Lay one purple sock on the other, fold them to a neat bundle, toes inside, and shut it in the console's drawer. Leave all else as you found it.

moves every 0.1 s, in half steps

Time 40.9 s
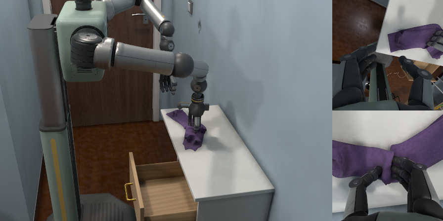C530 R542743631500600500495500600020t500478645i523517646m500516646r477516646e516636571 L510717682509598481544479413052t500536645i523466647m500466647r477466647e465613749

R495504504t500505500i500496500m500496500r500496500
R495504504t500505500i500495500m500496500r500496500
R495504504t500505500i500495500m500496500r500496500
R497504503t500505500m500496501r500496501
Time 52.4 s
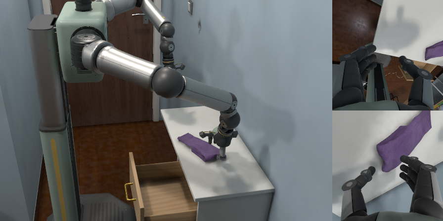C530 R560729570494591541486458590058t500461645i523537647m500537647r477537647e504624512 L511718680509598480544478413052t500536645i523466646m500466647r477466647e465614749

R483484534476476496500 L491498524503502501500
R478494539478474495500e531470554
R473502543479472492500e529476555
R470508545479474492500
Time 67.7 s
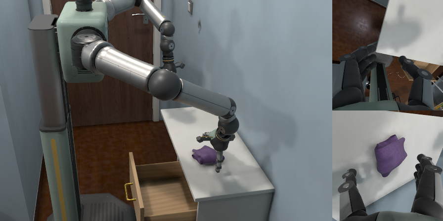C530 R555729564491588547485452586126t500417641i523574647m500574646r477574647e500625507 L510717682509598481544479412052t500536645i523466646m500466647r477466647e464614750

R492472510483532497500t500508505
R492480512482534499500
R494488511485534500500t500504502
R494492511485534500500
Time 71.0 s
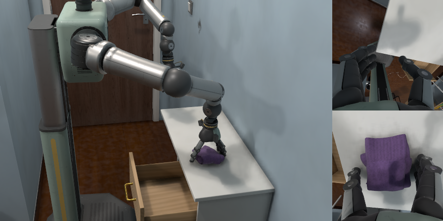C530 R551743575500600500590500544126t500424645i523574647m500574646r477574647e511633526 L510717683509598481544479413052t500536645i523466646m500466647r477466647e464614750

R498508501
hold
hold
Rt500502500i500498500m500498500r500498500
Rt500506500i500495500m500494500r500495500
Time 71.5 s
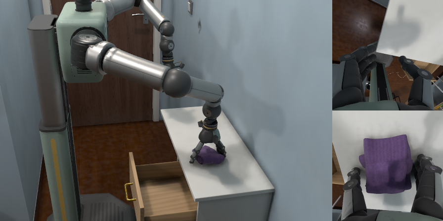C530 R551744575500600500590500544126t500424645i523573646m500574646r477574647e511633527 L510717683509598481544479413052t500536645i523466646m500466647r477466647e464614750

Rt500509500i500491500m500491500r500491500
Rt500512500i500489500m500489500r500489500
Rt500511500i500488500m500488500r500488500
Rt500510500i500488500m500488500r500488500
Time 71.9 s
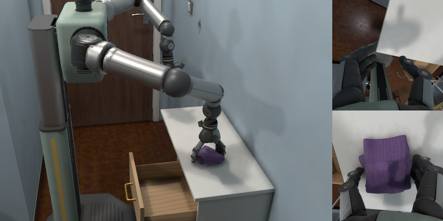C530 R551744576501600500590499544112t500433645i523563646m500563646r477563646e511633527 L510717683509598481544479413052t500536645i523466646m500466647r477466647e464614750

Rt500509500i500488500m500488500r500488500
Rt500508500i500487500m500488500r500487500
Rt500508500i500487500m500487500r500487500
R497502497t500509501i500487501m500487501r500487501
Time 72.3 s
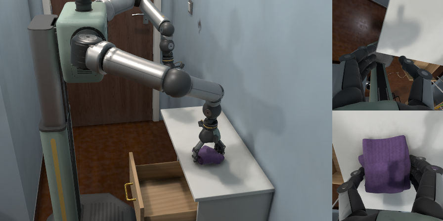C530 R551744576501600500590499544092t500440645i523550646m500550646r477551646e511633527 L510717683509598481544479413052t500536645i523466646m500466647r477466647e464614750

Rt500510501i500487501m500487501r500487501
Rt500510500i500487500m500487500r500487500
Rt500510500i500488500m500488500r500488500
Rt500510500i500488500m500488500r500488500
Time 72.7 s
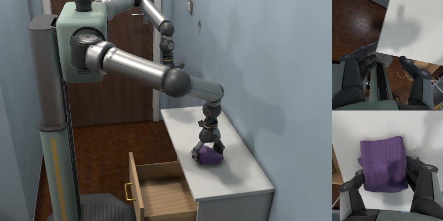C530 R552744576501600501590499544070t500449645i523538646m500537646r477538646e511633527 L510717683509598481544479413052t500536645i523466646m500466647r477466647e464614750

Rt500511500i500488500m500488500r500488500
Rt500511500i500489500m500490500r500489500
Rt500511500i500495500m500495500r500495500
Rt500512500i500495500m500496500r500495500
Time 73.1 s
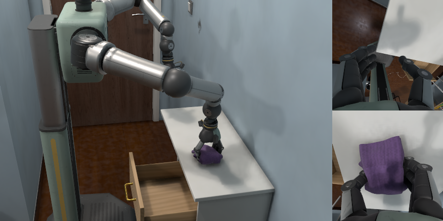C530 R552744576501600500590499544050t500459645i523528647m500527647r477528647e511633527 L510717683509598481544479413052t500536645i523466646m500466647r477466647e464614750

Rt500512500
Rt500512500
Rt500502500m500498500
Rt500506498i500495499m500495499r500495499
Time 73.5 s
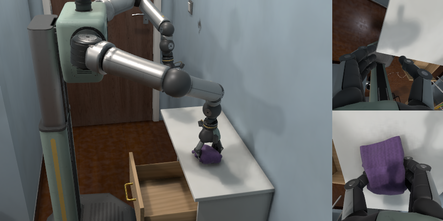C530 R551743576500600500590500544041t500467646i523526647m500525647r477526647e511633527 L510717683509598481544479413052t500536645i523466646m500466647r477466647e464614750

Rt500509498i500493499m500493499r500493499
Rm500493499
Rt500508498i500494499m500494499r500495499
Rt500507498i500494499m500494499r500495499
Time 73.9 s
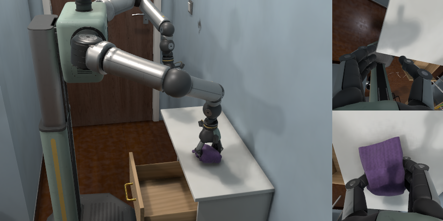C530 R552744576501600500590499544030t500472644i523521646m500520646r477521646e511633527 L510717683509598481544479413052t500536645i523466646m500466647r477466647e464614750

Rt500506499r500495499
Rt500500502i500506501m500506501r500504501
Ri500508501m500508501r500506501
Ri500510501m500509501r500508501
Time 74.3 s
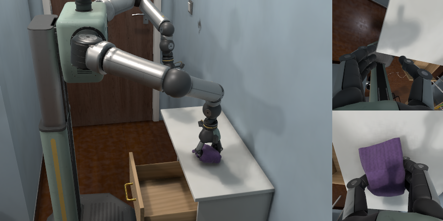C530 R551744576501600500590499544028t500475644i523521646m500521646r477522646e511633527 L510717683509598481544479413052t500536645i523466646m500466647r477466647e464614750

Rt500498502i500507501m500507501r500506501
Rt500497502i500505501
R499500498r500503501
Rt500496501
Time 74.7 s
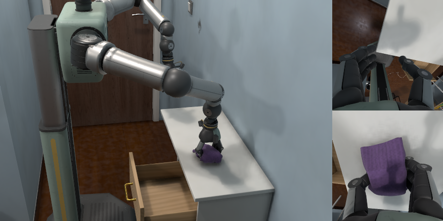C530 R551743576500600500590500544035t500475645i523528647m500528647r477527647e511633527 L510717683509598481544479413052t500536645i523466646m500466647r477466647e464614750

R497500499i500499500m500499500r500499500
Ri500498500m500497500r500498500
Ri500497500r500497500
Ri500497500m500497500
hold
Rt500499500
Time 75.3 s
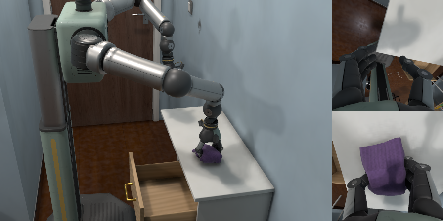C530 R551743576500600500590500544035t500473646i523525647m500525647r477525647e511633527 L510717683509598481544479413052t500536645i523466646m500466647r477466647e464614750

hold
Rr500499499
Ri500499499
Rt500500499m500499499r500499499
R497492497
R494480496
R484460494
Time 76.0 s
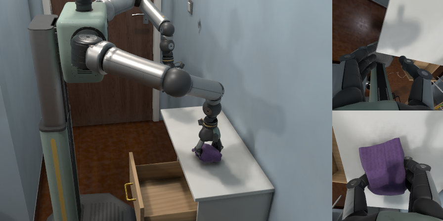C530 R551741575500600500590500544034t500472645i523524646m500524646r477524646e510632526 L510717683509598481544479413052t500536645i523466646m500466647r477466647e464614750

R471442489500502500500t500501500r500500501
R452440476501506497500
R427454461501510497500t500505499i500498500m500498500r500498500
R414474451501512497500t500509498i500496500m500496500r500496499e456486428
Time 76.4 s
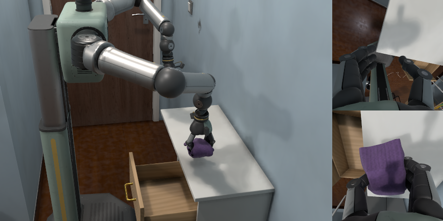C530 R539730569502600501592498539032t500474645i523524646m500524646r477524647e505627514 L510717683509598481544479413052t500536645i523466646m500466647r477466647e463614750

R410486449502514499500i500495499m500496499r500495498e450492428
R411494450502514499500r500497499e448496436
R409498449501514497500t500502500i500498500m500498500r500498500
R409502449501514497500
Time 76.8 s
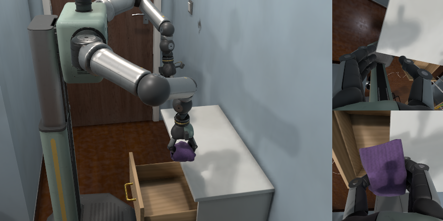C530 R519729558505600501596495529023t500480643i523521646m500521646r477521646e492626498 L510717683509598481544479413052t500536645i523466646m500466647r477466647e463614750

R409508451500514500500t500499501
R421532457500512500500
R435558464499510498500
R461580478502506499500t500499500e481530491
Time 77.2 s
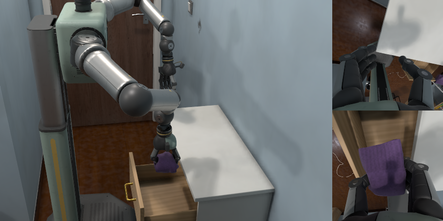C530 R505736550505600501598494521025t500478644i523520646m500521646r477521646e480629488 L510717683509598481544479413052t500536645i523466646m500466647r477466647e464614750

R483594492e508534512
R496600500
R496600502
R497600503
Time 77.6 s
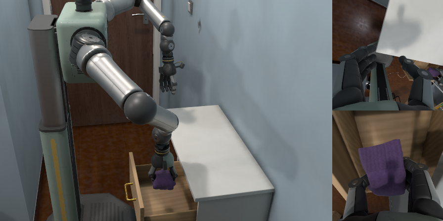C530 R503760549505600501598495520026t500477644i523520646m500520646r477520646e483638492 L510717683509598481544479413052t500536645i523466646m500466647r477466647e464614750

R497598508500500500500e527554540
R496592515499500503500e531554548
R496584520499500503500e527554549
R495568522499500503500e523546545
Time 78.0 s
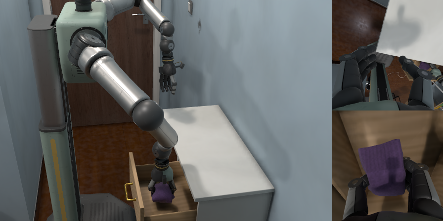C530 R502780552503600500598497520026t500477644i523520646m500520646r477520646e488650501 L510717683509598481544479413052t500536645i523466646m500466647r477466647e464614750

R494552520500500504500e518538540
R496534515
R495522509
R498510505500500500500
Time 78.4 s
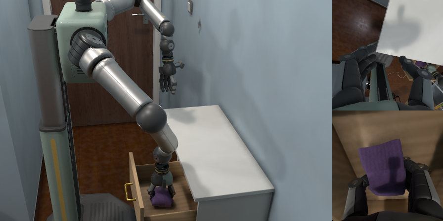C530 R502787555501600500598499520026t500477644i523520646m500520646r477520646e491656507 L510717683509598481544479413052t500536645i523466646m500466647r477466647e464614750

hold
Rt500498501i500502501m500502501r500502501
Rt500496501i500504501m500505501r500504501
Ri500504500
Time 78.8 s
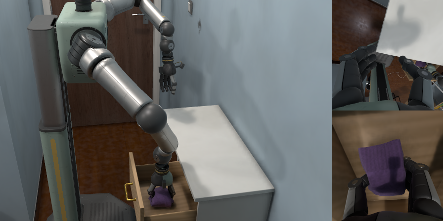C530 R502787555500600500598500520030t500475645i523523647m500523647r477523647e491657508 L510717683509598481544479413052t500536645i523466646m500466647r477466647e464614750

Rt500496500m500503500
Rt500498500m500501500
R500498500t500500499
Rt500501500
hold
R498498501
hold
Rt500498500i500503500m500502500r500503500
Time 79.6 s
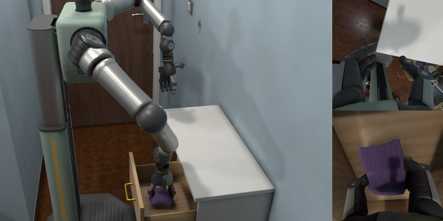C530 R502787555500600500598499520034t500473645i523525646m500525647r477524647e491657508 L510717683509598481544479413052t500536645i523466646m500466647r477466647e464614750

Rt500494500i500506500m500506500r500507500
Rt500491500i500509500m500509500r500510500
Rt500489500i500511500m500511500r500511500
Rt500488500i500512500m500512500r500512500
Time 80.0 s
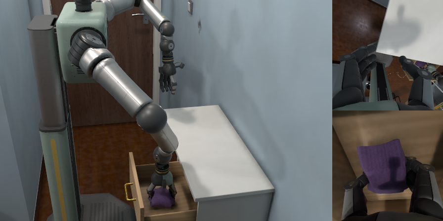C530 R502787556500600500598499520049t500466645i523532647m500533647r477533647e491657508 L510717683509598481544479413052t500536645i523466646m500466647r477466647e464614750

Rt500487500i500512500m500512500r500512500
Rt500487500i500512500m500512500r500512500
Rt500487500i500512500m500512500r500512500
Rt500487500i500513500m500512500r500512500
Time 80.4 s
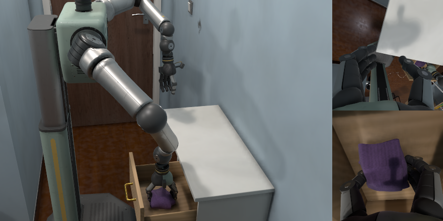C530 R502787556500600500598499520076t500453645i523546647m500547647r477546647e491657508 L510717683509598481544479413052t500536645i523466646m500466647r477466647e464614750

Rt500487500i500513500m500512500r500512500
Rt500486499i500512499m500512499r500512499
Rt500486499i500512499m500512499r500512499
Rt500488499i500510499m500510499r500510499
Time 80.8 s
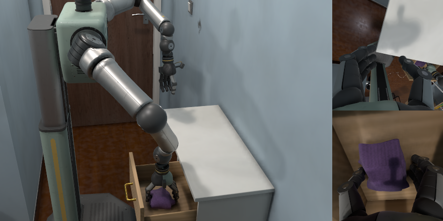C530 R502787556500600500598499520108t500437645i523563646m500562647r477562647e491657508 L510717683509598481544479413052t500536645i523466646m500466647r477466647e464614750

Ri500507500
hold
Rt500498500
Rr500501500
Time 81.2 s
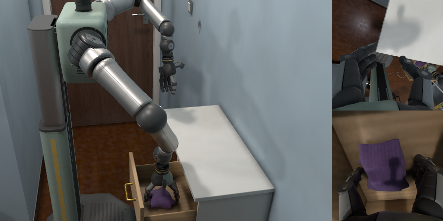C530 R502787556500600500598499520118t500431645i523568646m500567646r477567646e491657508 L510717683509598481544479413052t500536645i523466646m500466647r477466647e464614750

hold
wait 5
R498492501
R498486501
R499476498
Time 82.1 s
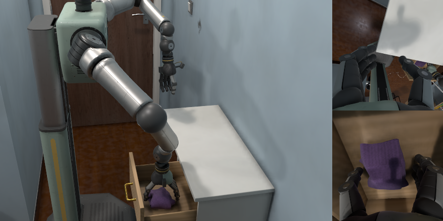C530 R502785556500600500598500520119t500430645i523568646m500567646r477568646e491656507 L510717683509598481544479413052t500536645i523466646m500466647r477466647e464614750

R499466498
R499456498
R498448501
R497440499e501466484
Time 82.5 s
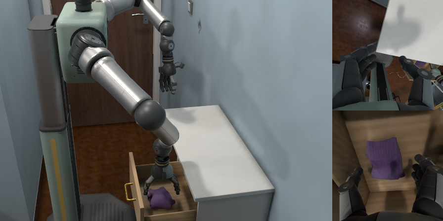C530 R502775556501600500598499520119t500430645i523568646m500567646r477568646e490651503 L510717683509598481544479413052t500536645i523466646m500466647r477466647e464614750

R500436500e501462484
R500436500e499464483
R497440499
R497452499
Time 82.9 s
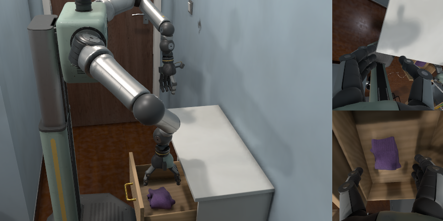C530 R502764556501600500598499520119t500430645i523568646m500567646r477568646e489643499 L510717683509598481544479413052t500536645i523466646m500466647r477466647e464614750

R499468498
hold
R498496501
hold
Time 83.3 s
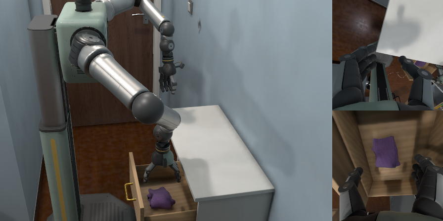C530 R502760555500600500598499520119t500430645i523568646m500567646r477568646e488641498 L510717683509598481544479413052t500536645i523466646m500466647r477466647e464614750

hold
R496478500500500496500t500504500i500496500m500497500r500497500
R490454498501500488500t500507500i500493500m500493500r500493500
R478430495504500480500t500510500i500490500m500490500r500490500
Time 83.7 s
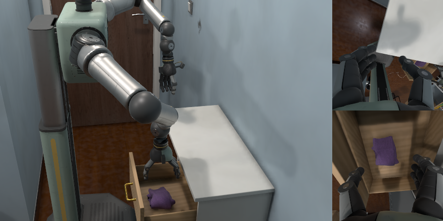C530 R501753555506600501598494520110t500435645i523563646m500562647r477563647e486639495 L510717683509598481544479413052t500536645i523466646m500466647r477466647e464614750

R461418492504500476500t500511500i500489500m500489500r500489500
R439432486504500476500i500489500m500489500r500489500
R419458482505500478500t500506500i500488500m500488500r500488500
R413482483505500482500t500506500i500488500m500488500r500488500
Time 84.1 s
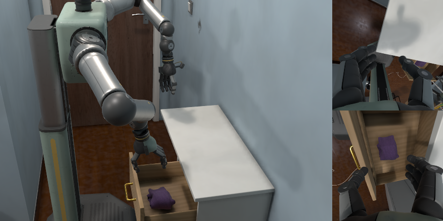C530 R487741552523597505595477520088t500444645i523550646m500549646r477550646e468634482 L510717683509598481544479413052t500536645i523466646m500466647r477466647e464614750

R421496486505500487500t500506500i500488500m500488500r500488500
R429502489504500489500t500508500i500488500m500488500r500488500
R438504489503500492500t500509500i500488500m500488500r500488500
R446502487503500492500t500510500i500488500m500488500r500488500
